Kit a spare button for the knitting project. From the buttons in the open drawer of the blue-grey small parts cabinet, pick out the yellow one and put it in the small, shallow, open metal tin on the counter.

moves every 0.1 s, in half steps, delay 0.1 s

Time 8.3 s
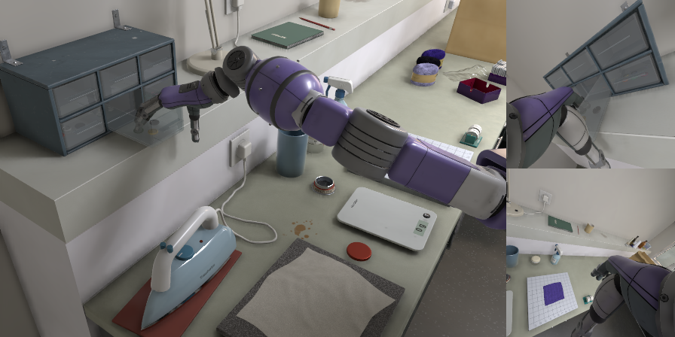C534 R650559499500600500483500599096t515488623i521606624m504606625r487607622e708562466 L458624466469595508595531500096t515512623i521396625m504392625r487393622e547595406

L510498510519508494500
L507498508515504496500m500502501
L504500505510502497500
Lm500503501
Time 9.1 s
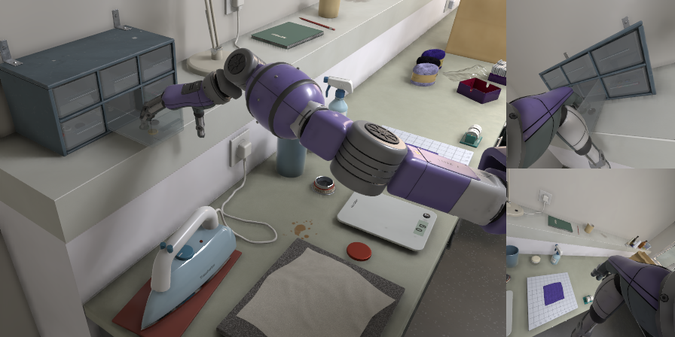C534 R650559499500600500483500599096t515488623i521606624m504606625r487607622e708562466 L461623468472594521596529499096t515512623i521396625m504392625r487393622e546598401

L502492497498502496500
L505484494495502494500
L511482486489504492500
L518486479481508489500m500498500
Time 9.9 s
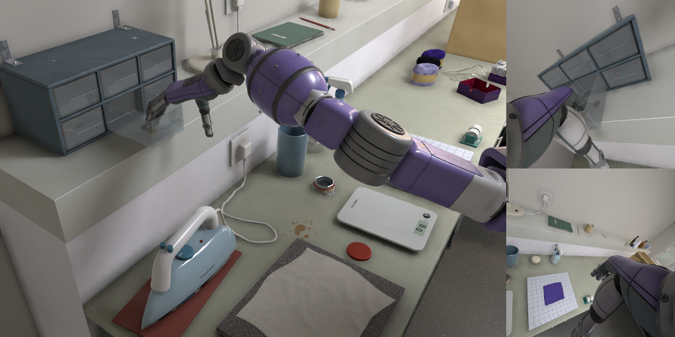C534 R650559499500600500483500599096t515488623i521606624m504606625r487607622e708562466 L465621463484598507598517490096t515512623i521396625m504394625r487393622e547595402

L495510494503500500500
L487506490508496503500
L482506491514492505500
L480506497518488506500
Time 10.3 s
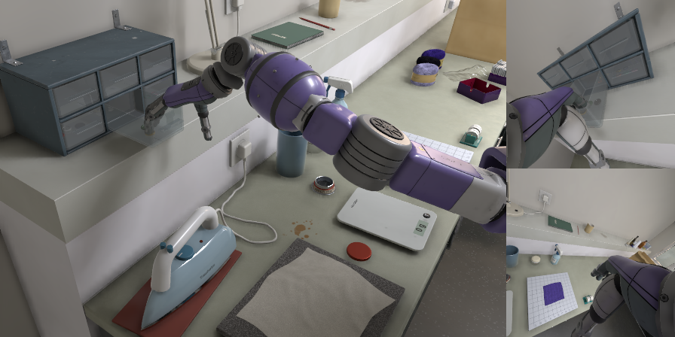C534 R650559499500600500483500599096t515488623i521606624m504606625r487607622e708562466 L464622461483598510598518491096t515512623i521396625m504393625r487393622e547596401

L479508505514484511500e498504496
L480510510508482516500e501496506
L482514514497482520500e504490518
L482514514490486520500
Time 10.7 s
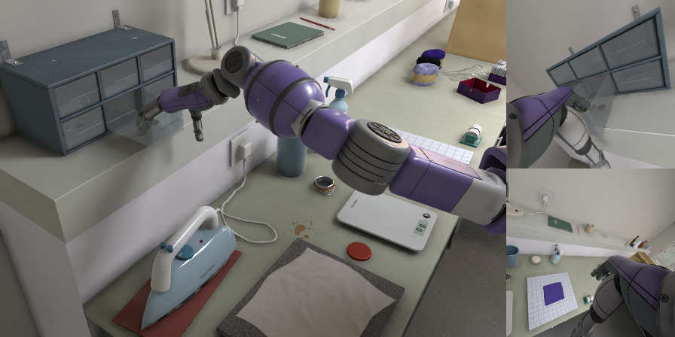C534 R650559499500600500483500599096t515488623i521606624m504606625r487607622e708562466 L460623463473595516596527504096t515512623i521396625m504393625r487393622e546597400

L483512513483496517500m500502501
L484510508480504510500
L489506504482506507500
L496502502488504503500m499502500
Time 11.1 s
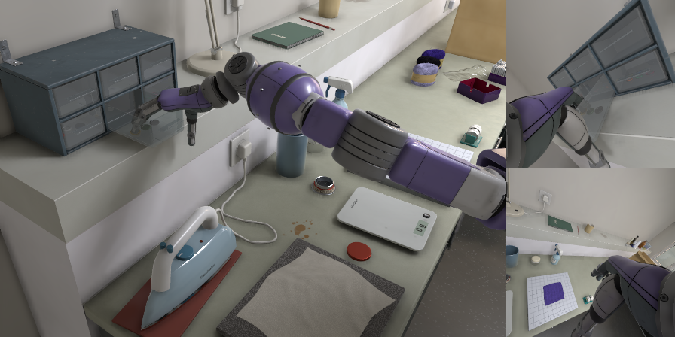C534 R650559499500600500483500599096t515488623i521606624m504606625r487607622e708562466 L456625464462593503593538502096t515512623i521396625m504393625r487393622e547595405

L502494501495504504500
L506482502499506502500
L510464500500506497500m500499500
L511446498496504495500
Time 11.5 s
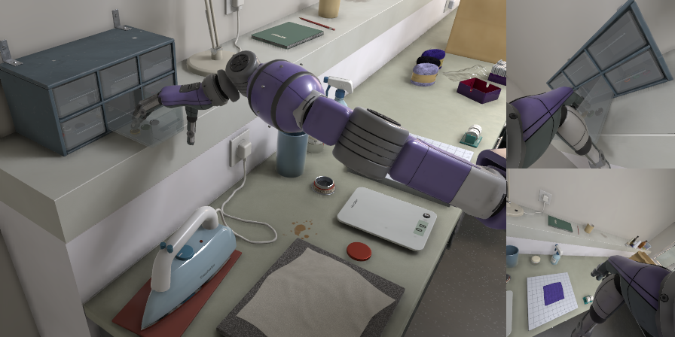C534 R649559499500600500483500599096t515488623i521606624m504606625r487607622e708562466 L456623465461592501592539497096t515512623i521396625m503395625r487393622e547595406

L508436496490506493500m501499500
L503430492486512492500
L495440486479518495500
L489448482476522499500
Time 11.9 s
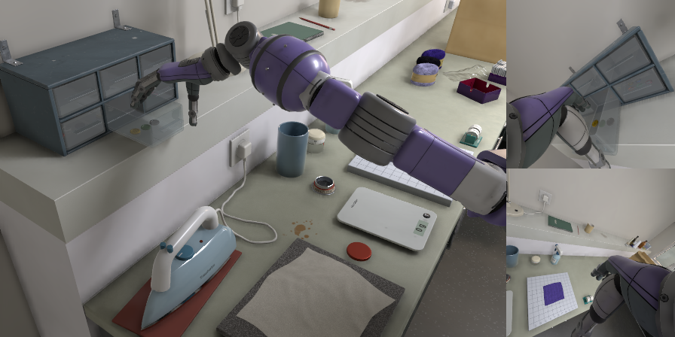C534 R650559499500600500483500599096t515488623i521606624m504606625r487607622e708562466 L458610463465594497593534488096t515512623i521396625m504394625r487393622e550590409

L481460479474522508500
L475474477475520514500
L472482474475520517500
L475486477478518516500
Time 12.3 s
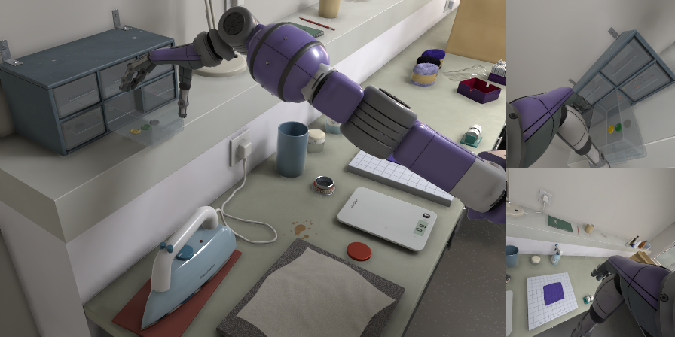C534 R650559499500600500483500599096t515488623i521606624m504606625r487607622e708562466 L453602458458590485588536468096t515512623i521396625m504394625r487393622e551589412

L480488483483514513500
L486490489488510509500
L494494495
L497498498499502502500
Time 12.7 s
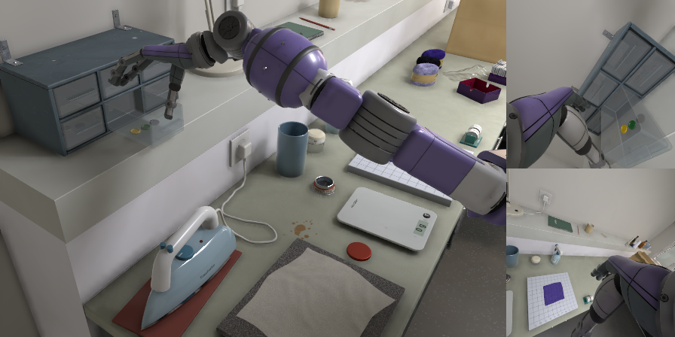C534 R650559499500600500483500599096t515488623i521606624m504606625r487607622e708562466 L449600455450584480581538456096t515512623i521396625m504394625r487393622e550589410

hold
hold
hold
Li499499499m500506500r500502500
Li497499499m500530495r500520501
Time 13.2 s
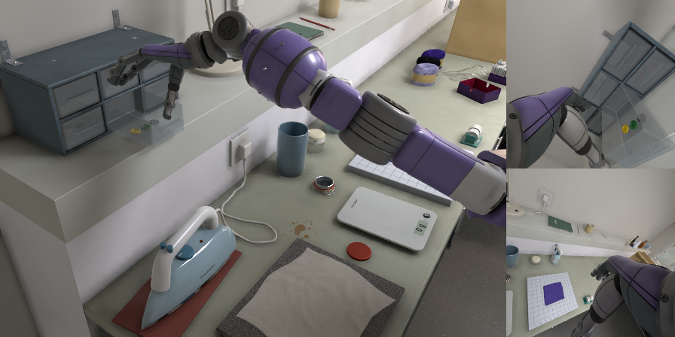C534 R650559499500600500483500599096t515488623i521606624m504606625r487607622e708562466 L449600455450584480581538456096t515512623i521396625m504394625r487393622e550590409

Li496498499m501553475r501552487
Li496497499m502551459r502562457
Lm500530457r502541447
Lm501510474
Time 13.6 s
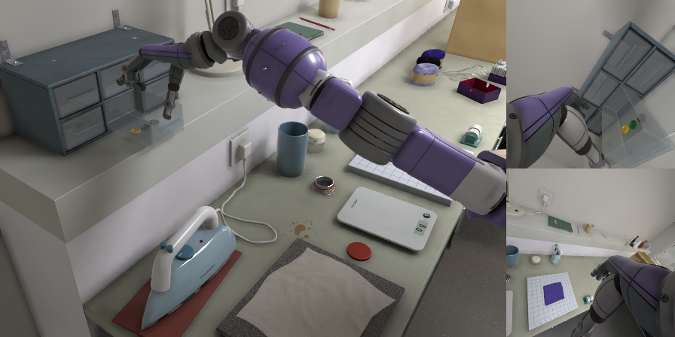C534 R650559499500600500483500599096t515488623i521606624m504606625r487607622e708562466 L449600455450584480581538456074t515512623i517395624m505452593r489456594e550590409

Lr501502487
Lm501500496r500500495
Lt500498501i499507502r500500497
L499502502496504502500t500492501i499512501m500500499
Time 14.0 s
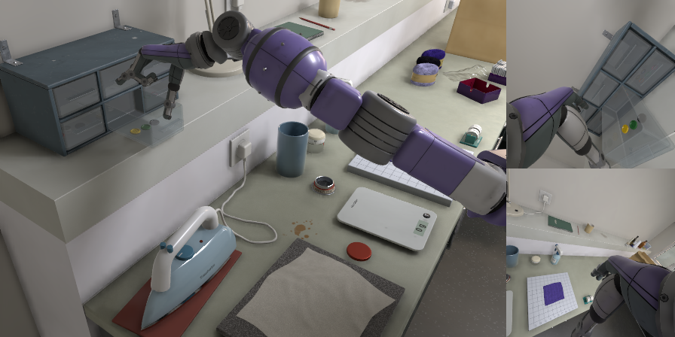C534 R650559499500600500483500599096t515488623i521606624m504606625r487607622e708562466 L449600455450584480581538456072t515512623i516395624m506456575r490460568e550590409

L496504505492506501500t500488501i500515499
L494504505489508502500t500487501i500511495
L494504505490510503500i500510488
L495504504490510503500i501511484
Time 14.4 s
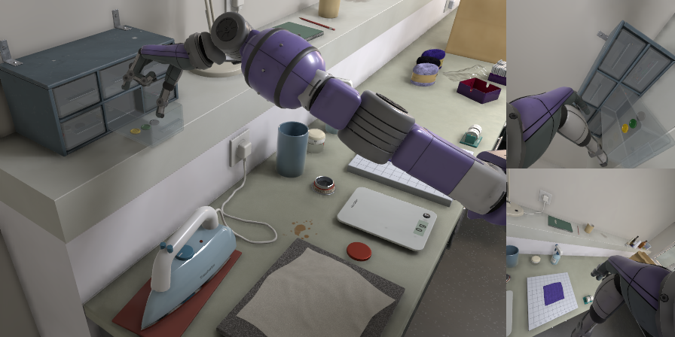C534 R649559499500600500483500599096t515488623i521606624m504606625r487607622e708562466 L448600455448582478579537450049t515498627i515413622m506456574r490460566e550590411

L495504504489508502500t500499497i501510488
L494504505489508502500t500495493i501510494
L494504505490510503500t500490486i501508499
L495504504490510503500t501489484
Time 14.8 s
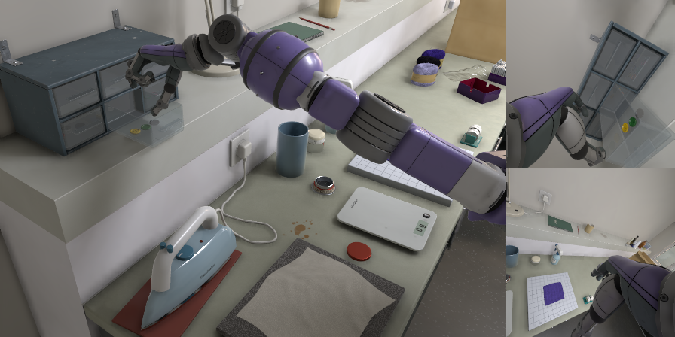C534 R650559499500600500483500599096t515488623i521606624m504606625r487607622e708562466 L447601456445580475575534442036t516493621i516427608m506456574r490460566e549591412

L495504504490508503500t500490488
L494506505490508503500t501491494
L494504505489510502500t500496500i500501500
L495506504489510502500t500497500i501506498m500500499r500500498
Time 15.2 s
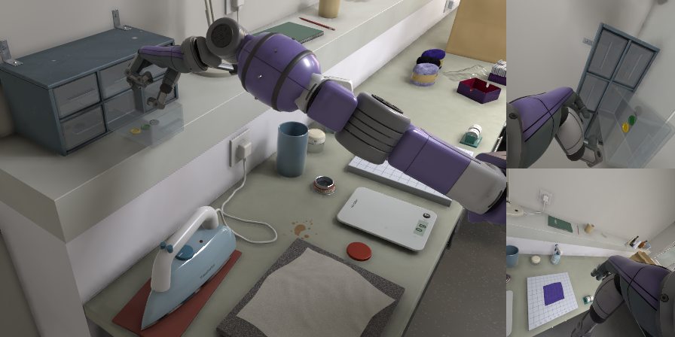C534 R650559499500600500483500599096t515488623i521606624m504606625r487607622e708562466 L446602457442577474570531436021t516480607i517431608m506456574r490460566e549592413

L495504504490508503500t500501500i500500499m500501500r501500500
L495504504490508503500t501497499i500499500m500501500
L494504505490510503500t501497499m500500501r500500501
L494504505490510503500
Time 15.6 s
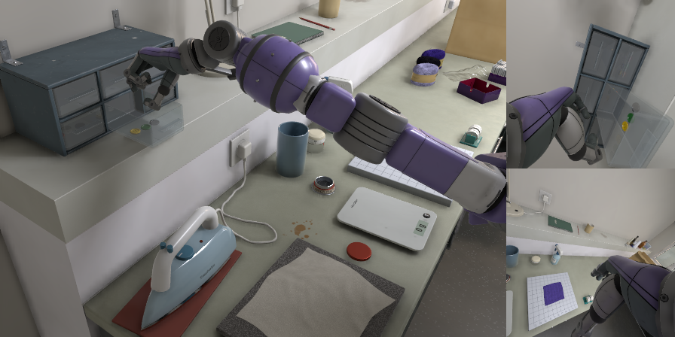C534 R650559499500600500483500599096t515488623i521606624m504606625r487607622e708562466 L444602458439574472565527429018t517478607i517432607m506457574r491460566e549593415

L495506504489508502500
L495504504489508502500
L494504505490510503500
L494504505490510503500
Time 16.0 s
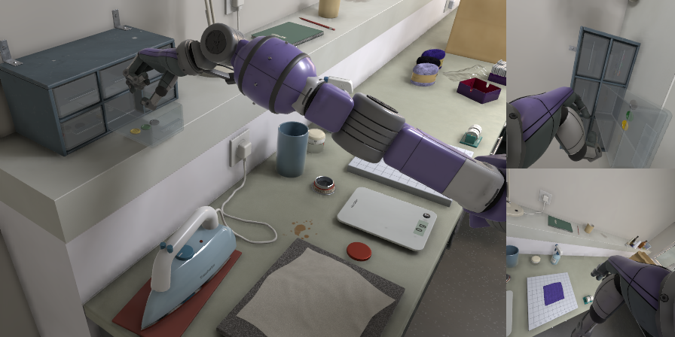C534 R650559499500600500483500599096t515488623i521606624m504606625r487607622e708562466 L443603459436570470560522423016t517476606i517432607m506457575r490460566e549594417

L495504504490508503500
L495506504489508502500
L494514505489508502500
L492534507
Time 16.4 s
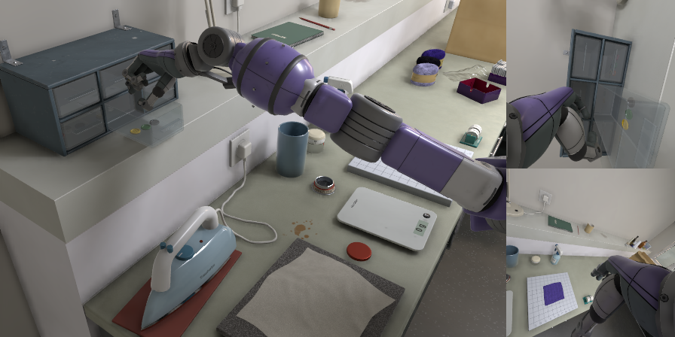C534 R650559499500600500483500599096t515488623i521606624m504606625r487607622e708562466 L442604459432567469554517418016t517476606i517431607m506457575r490460566e549595419

L490556507498498499500
L488562506501494496500
L489556504501494496500
L493544502501494496500
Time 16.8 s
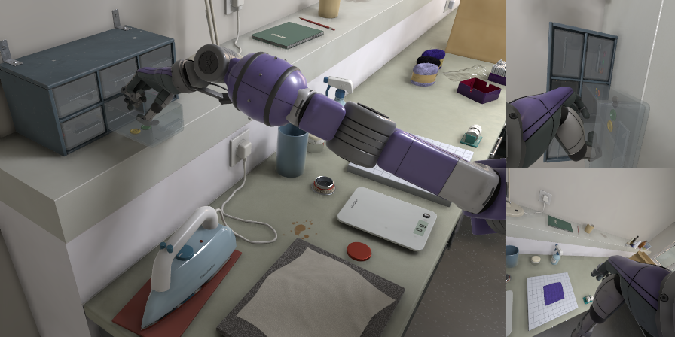C534 R649559499500600500483500599096t515488623i521606624m504606625r487607622e708562466 L440615461434567467556515418016t517476606i517431607m506457575r490460566e547599421

L497534498502496494500
L498518499501498496500
hold
hold
